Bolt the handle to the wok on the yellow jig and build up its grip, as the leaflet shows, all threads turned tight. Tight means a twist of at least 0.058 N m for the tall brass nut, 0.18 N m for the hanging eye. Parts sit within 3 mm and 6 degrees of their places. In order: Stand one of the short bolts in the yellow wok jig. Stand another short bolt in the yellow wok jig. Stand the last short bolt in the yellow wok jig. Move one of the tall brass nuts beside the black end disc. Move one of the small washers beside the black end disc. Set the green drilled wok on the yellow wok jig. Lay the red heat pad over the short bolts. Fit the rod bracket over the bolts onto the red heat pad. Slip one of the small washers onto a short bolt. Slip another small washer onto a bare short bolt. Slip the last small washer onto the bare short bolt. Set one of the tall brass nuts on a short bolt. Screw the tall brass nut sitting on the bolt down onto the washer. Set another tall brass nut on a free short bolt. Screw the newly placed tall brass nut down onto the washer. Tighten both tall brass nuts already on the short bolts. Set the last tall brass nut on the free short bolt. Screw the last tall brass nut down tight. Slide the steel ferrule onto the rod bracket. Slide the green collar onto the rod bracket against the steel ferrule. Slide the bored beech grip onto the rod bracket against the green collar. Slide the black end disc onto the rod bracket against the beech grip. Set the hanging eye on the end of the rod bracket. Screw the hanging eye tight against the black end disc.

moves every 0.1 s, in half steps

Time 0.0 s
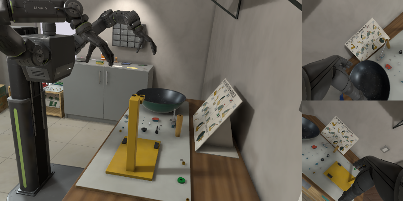C519 R450544474500600500599500488081t513490603i518589604m503590605r489590602l476588586e359509443 L493545582500600500401500512081t513510603i518411604m503410605r489410602l476412586e427503649

R498498501 L498498501
Lm500501500
Li498500500m500516499r500509501l500502501
L497500502i497500500m500537488r500536496l502520506
Li496500500m501547468r502554473l505545497
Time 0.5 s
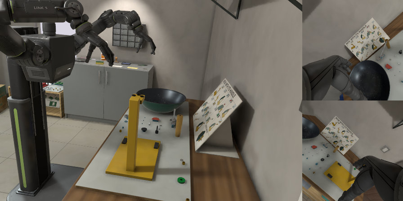C519 R450544474500600500599500488081t513490603i518589604m503590605r489590602l476588586e359509443 L493545582500600500401500512073t513510603i516411604m503437600r489433602l477424590e427503648

Li497500500m502536463r502545457l506552473
Lm501517473r502521461l504534460
Li499500500m501504488
Lm500502494l500500487
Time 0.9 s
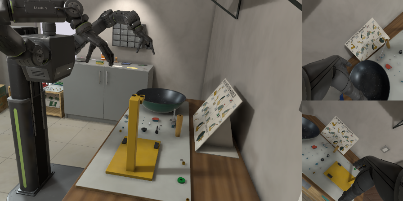C519 R450544474500600500599500488081t513490603i518589604m503590605r489590602l476588586e359509443 L493545582500600500401500512060t513511603i513411604m505463566r491467559l482468553e427503649

Lm500500496r500500498l501500498
R497494502 L498494501m500500497r500500498l500500498
R497482502e501482502 L498482501e502484499
R497464502e501464502 L498464501l500500499e502466499
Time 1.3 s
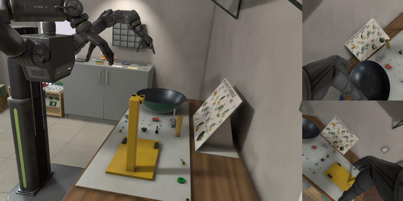C519 R450543474500600500599500488081t513490603i518589604m503590605r489590602l476588586e359509444 L493544582500600500401500512061t513511603i513411604m505463563r491467557l482468551e427503648

R497446502e501448502 L497446502r500500499l500499499e502450499
R497434502e502440503 L497434502e501444497
R498436501e502442503 L497436502e501444497
R498442501e503444501 L498442501e501448497
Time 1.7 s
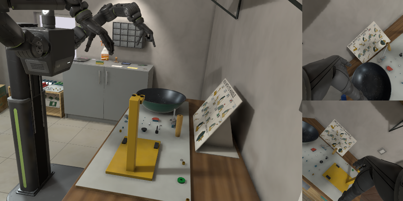C519 R450532474500600500599500488081t513490603i518589604m503590605r489590602l476588586e359500444 L493533582500600500401500512061t513511603i513411604m505463563r491467556l482467550e427494648

R498448501e503448501 L498448501e502450499
R498448501e503448501 L498448501e502450499
R498450501e502448499 L498450501e502450499
R497458502e502450499 L497458502e503450501
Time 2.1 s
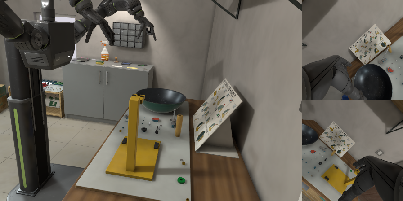C519 R450523474500600500599500488081t513490603i518589604m503590605r489590602l476588586e359491444 L493524582500600500401500512061t513511603i513411604m505463563r491467556l482467550e427485648

R497472502e502464496 L497474502e503464501
hold
hold
hold
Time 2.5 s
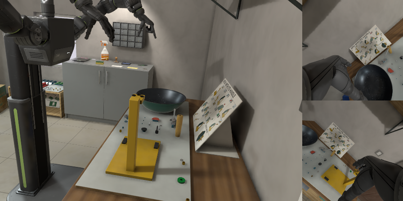C519 R450521474500600500599500488081t513490603i518589604m503590605r489590602l476588586e359487443 L493522582500600500401500512061t513511603i513411604m505463563r491467556l482467550e427481649

hold
hold
hold
B505500500
B515499499
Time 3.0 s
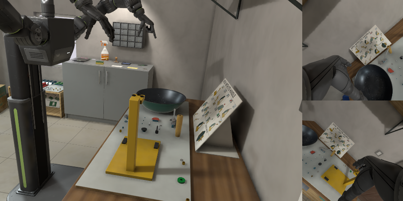C519 R450521474500600500599500488081t513490603i518589604m503590605r489590602l476588586e360487443 L493522582500600500401500512061t513511603i513411604m505463563r491467556l482467550e427481649

B527498497
B537497496
B545496496
B549496496
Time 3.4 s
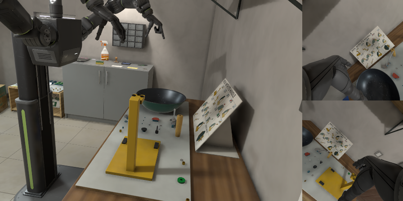C519 R464521470500600500599500487081t513490603i518589604m503590605r489590602l476588586e373487440 L507522578500600500401500513061t513511603i513411604m505463563r491467556l482467550e443481645

B549496496
B545497496
L491494504 B538497497
B529498498
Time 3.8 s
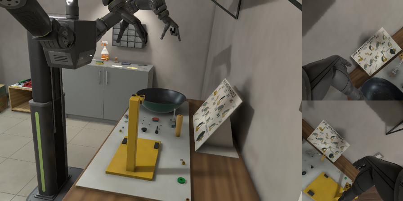C519 R483521465500600500599500486081t513490603i518589604m503590605r489590602l476588586e390487436 L528523572499600500401499514061t513511603i513411604m505463563r491467556l482467550e462481640

B517499498
hold
hold
hold
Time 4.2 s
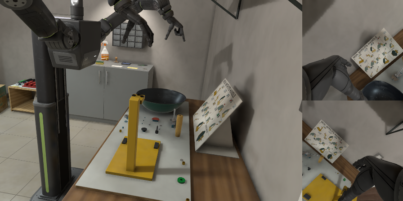C519 R486521464500600500599500486081t513490603i518589604m503590605r489590602l476588586e394487435 L531522571500600500401500515061t513511603i513411604m505463563r491467556l482467550e467481639

hold
hold
hold
hold
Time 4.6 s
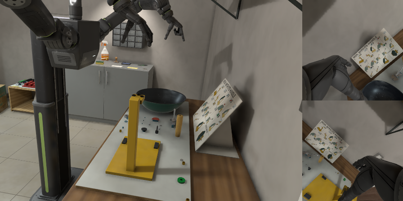C519 R486521464500600500599500486081t513490603i518589604m503590605r489590602l476588586e394487435 L531522571500600500401500515061t513511603i513411604m505463563r491467556l482467550e467481639

hold
hold
hold
hold
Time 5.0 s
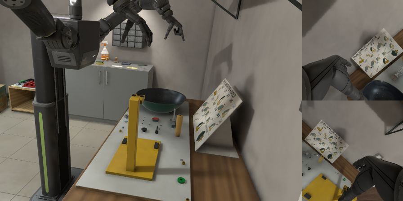C519 R485521464500600500599500486081t513490603i518589604m503590605r489590602l476588586e394487435 L531522571500600500401500514061t513511603i513411604m505463563r491467556l482467550e467481639

hold
L503516512502504499500t500496501i500504501
L509534525504510495500t500490501i500510501
L518562546506518491500t500489501i500510501
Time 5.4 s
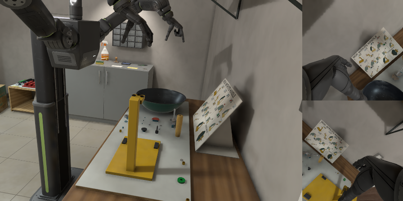C519 R486521464500600500599500486081t513490603i518589604m503590605r489590602l476588586e394487435 L532523572500600501401500516057t513509604i513414605m505463563r491467556l482467550e467482640

L527584559509524489500t500487500i500512500
L534600569511528488500t500488500i500513500e501556552
L537608574510530486500t500488500i500513500e498558552
L535610575512530485500t500487500i500513500e501572552
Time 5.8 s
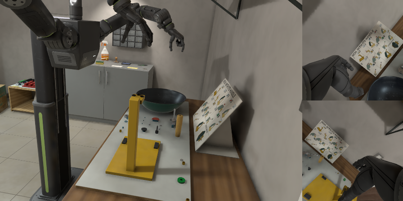C519 R486521464500600500599500486081t513490603i518589604m503590605r489590602l476588586e394487435 L538540583508599506405506532031t513491605i513432605m505463563r491467556l482467550e467491649

L535612575512530485500t500489500i500512500e501584555
L535612575512530485500t500491500i500511500e499586549
L537612577512530485500t500491500i500505500e496588544
L537612577512530485500t500497500i500504500
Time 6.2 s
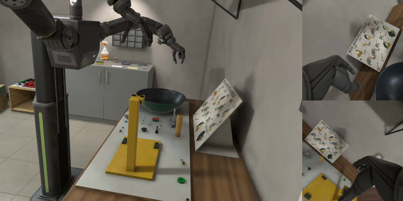C519 R486521464500600500599500486081t513490603i518589604m503590605r489590602l476588586e394487435 L545559595518598511413510549013t513479605i513444605m505464563r491467556l482467550e467505657

L537612577512530485500t500496500
L537612577513530484500t500497499i500505499r500499499
L535612575513530484500t501486496i502514495m500500498r500500498l501500498e501560512
L535612575513530484500t500498499i500502499m500500499r500499500l501500500e504560507
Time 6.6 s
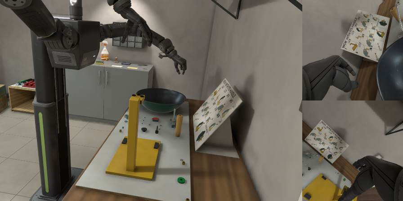C519 R486521464500600500599500486081t513490603i518589604m503590605r489590602l476588586e394487435 L552578608528595514425513564004t513473604i514451604m505463562r491466555l482467550e466516661

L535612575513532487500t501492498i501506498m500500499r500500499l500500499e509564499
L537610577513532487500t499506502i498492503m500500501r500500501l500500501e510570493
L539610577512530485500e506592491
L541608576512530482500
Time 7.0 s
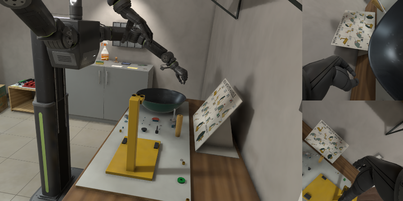C519 R486521464500600500599500486081t513490603i518589604m503590605r489590602l476588586e394487435 L558595619536592514437513577001t513471603i513451604m505463562r492466555l482467549e468528661

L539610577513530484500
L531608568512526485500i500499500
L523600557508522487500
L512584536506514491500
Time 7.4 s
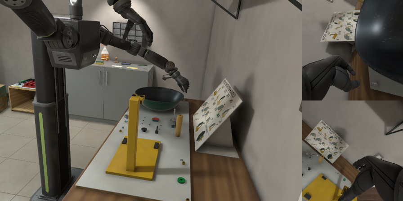C519 R486521464500600500599500486081t513490603i518589604m503590605r489590602l476588586e394487435 L566615633547587513453512587007t512475604i513447605m505463562r492466556l482467550e468550655

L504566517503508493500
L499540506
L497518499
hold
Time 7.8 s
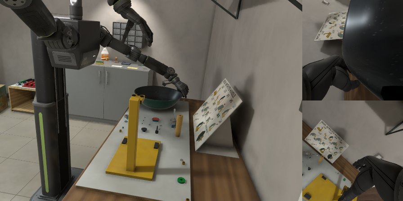C519 R486521464500600500599500486081t513490603i518589604m503590605r489590602l476588586e394487435 L567624635550586512456512589007t512475604i513447605m505463562r492466556l482467550e469558650

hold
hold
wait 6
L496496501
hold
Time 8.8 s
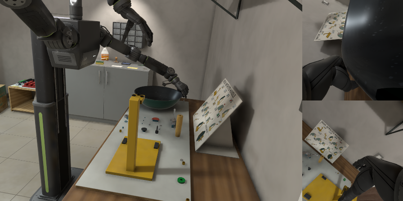C519 R486521464500600500599500486081t513490603i518589604m503590605r489590602l476588586e394487435 L567624635550586513456512589007t512475604i513447605m505463562r492466556l482467550e469558650

hold
hold
L498482497500502500500
L496466491500504500500
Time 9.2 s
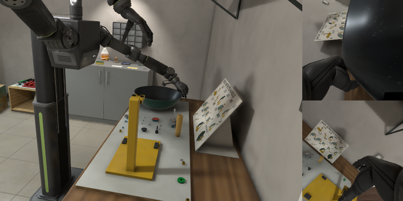C519 R486521464500600500599500486081t513490603i518589604m503590605r489590602l476588586e394487435 L566624635550586513456512589007t512475604i513447605m505463562r492466556l482467550e469557651

L494446473500512500500
L491436451500520500500e502458521
L488430428500530500500
L487432415500536500500
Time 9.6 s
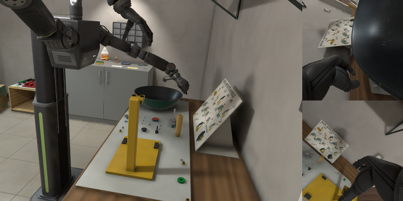C519 R486521464500600500599500486081t513490603i518589604m503590605r489590602l476588586e394487435 L565614628551586508465512593007t512475604i513447605m505463562r492466556l482467550e469551655

L486440413498538501500
L487450420498534501500
L490462437500528500500
L492474455500520500500
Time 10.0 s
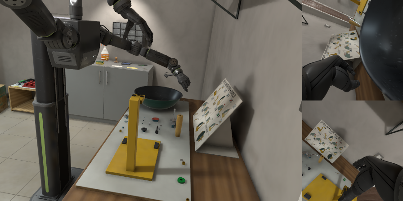C519 R486521464500600500599500486081t513490603i518589604m503590605r489590602l476588586e394487435 L564605614551586498485512598007t512475604i513447605m505463562r492466556l482467550e471548654

L495486474
hold
hold
L497498499
hold
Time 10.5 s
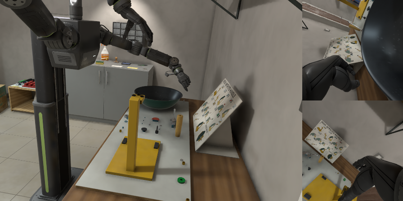C519 R486521464500600500599500486081t513490603i518589604m503590605r489590602l476588586e394487435 L563604611551586495489512599007t512475604i513447605m505463562r492466556l482467550e472547653

hold
B500504500
B500516500
B499531500
